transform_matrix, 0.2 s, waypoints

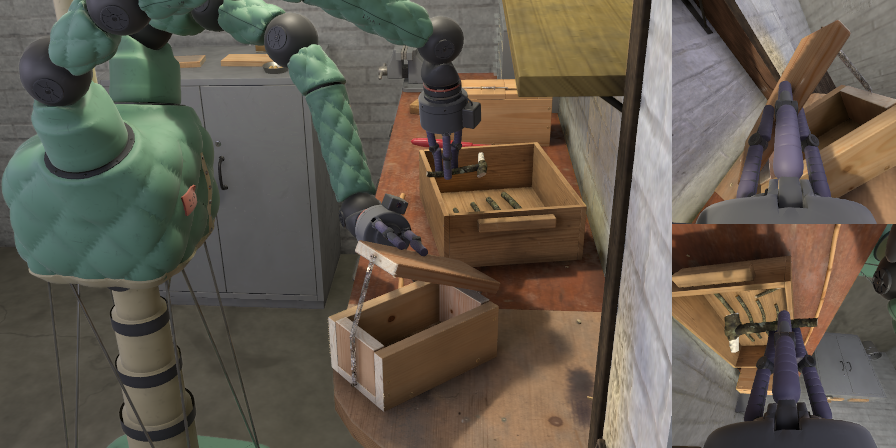R 673 -28 199, 4 18 -98, -76 -63 -14, 18. L 639 -306 170, 46 -87 16, -88 -48 -6, 30. Camera 792 -1398 762, -21 87 -44, 98 21 -5
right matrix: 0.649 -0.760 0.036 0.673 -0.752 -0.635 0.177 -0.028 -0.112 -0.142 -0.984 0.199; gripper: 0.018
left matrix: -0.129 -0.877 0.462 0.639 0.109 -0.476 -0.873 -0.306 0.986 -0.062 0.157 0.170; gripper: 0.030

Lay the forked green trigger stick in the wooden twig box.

right matrix: 0.604 -0.797 0.034 0.697 -0.776 -0.577 0.257 0.020 -0.185 -0.182 -0.966 0.168; gripper: 0.000
left matrix: -0.222 -0.865 0.450 0.633 0.005 -0.462 -0.887 -0.312 0.975 -0.195 0.107 0.155; gripper: 0.000
